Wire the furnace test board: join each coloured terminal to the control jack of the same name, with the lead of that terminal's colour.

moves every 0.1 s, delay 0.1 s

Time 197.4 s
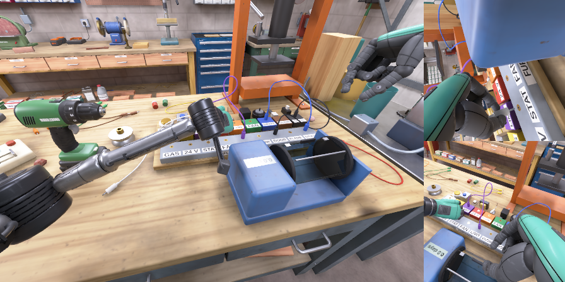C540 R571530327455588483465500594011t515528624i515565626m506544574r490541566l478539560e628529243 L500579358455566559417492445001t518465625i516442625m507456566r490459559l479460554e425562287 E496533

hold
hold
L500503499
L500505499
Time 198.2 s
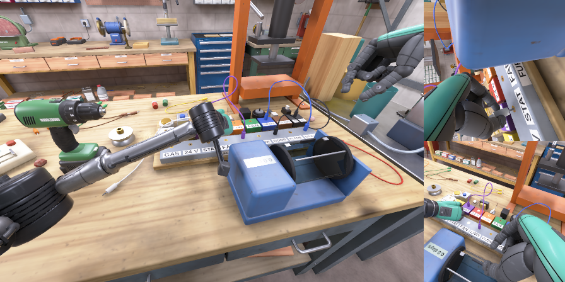C540 R571530327455588483465500594011t515528624i515565626m506544574r490541566l478539560e628529243 L500582359454567558417491445001t518465625i516442625m507456566r490459559l479460554e426563287 E496533

L500501502
hold
L500500498i501506498
L500500497
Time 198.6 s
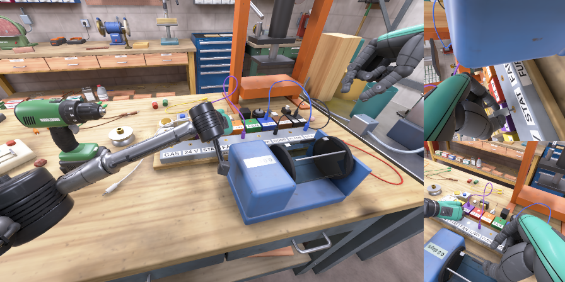C540 R571530327455588483465500594011t515528624i515565626m506544574r490541566l478539560e628529243 L500582359454567558417491445001t517465624i516442626m507456566r490459559l479460554e426563287 E496533

hold
L500500499
hold
hold
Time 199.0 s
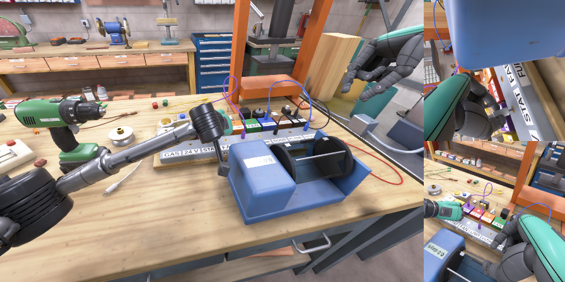C540 R571530327455588483465500594011t515528624i515565626m506544574r490541566l478539560e628529243 L500582359454567558417491445001t517465624i516442626m507456566r490459559l479460554e426563286 E496533

L500501499t501493498i501507498
L500501498t502489496i502511496l500499499
L499503498t502487496i502513495m500499498r500499498
L498505499t502485495i503516494l500499498
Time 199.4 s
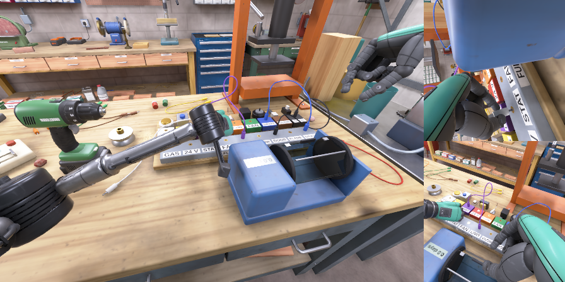C540 R571530327455588483465500594011t515528624i515565626m506544574r490541566l478539560e628529243 L500582358454567559417491445000t518464624i516442626m507456566r490459559l479459553e426564286 E496533

L498507500t501482494i503518493m500499498r500499498
L498508500t501479492i504520491m500500498r500499498
L498509499t502477491i505523490
L498511499t503475489i504526488
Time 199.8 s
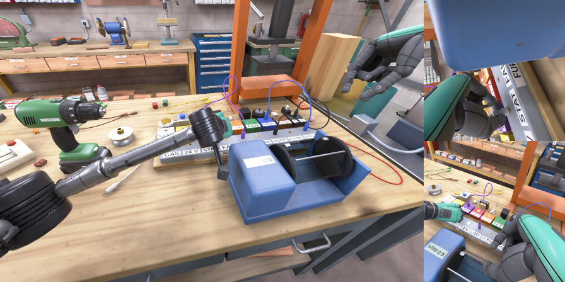C540 R571530327455588483465500594011t515528624i515565626m506544574r490541566l478539560e628529243 L500584358454567559417492445000t518463624i518443625m507455563r490457556l478459551e425565286 E496533

L497512500t503474488i504527487
L496511501l500499499
L496511501
hold
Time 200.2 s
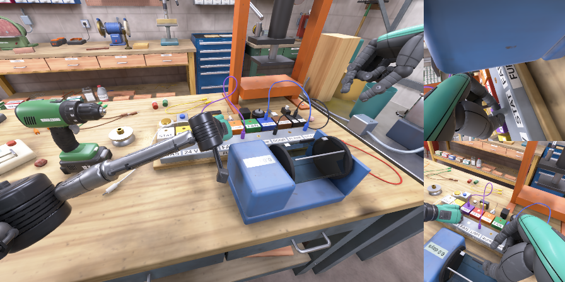C540 R571530327455588483465500594011t515528624i515565626m506544574r490541566l478539560e628529244 L500585358455566560417493445000t517462624i516442625m507455563r490457556l478458551e424566286 E496533

L498507502t501474489
L499503502
L499499502
L499497502
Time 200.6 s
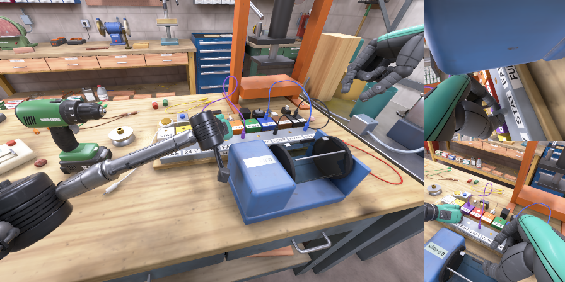C540 R571530327455588483465500594011t515528624i515565626m506544574r490541566l478539560e628529243 L500585358454567559417492445000t517463624i516443625m507455563r490457556l478458551e425565286 E496533

L499497502
hold
hold
L499499501t500486495i503514495
